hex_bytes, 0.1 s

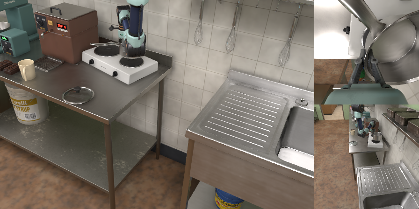R -160 784 1726, 3 100 2, 41 -3 91, 5. Base. Camera 932, 2 56 82, 100 -4 0

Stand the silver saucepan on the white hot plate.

91A8617FF804808783FFF800800800
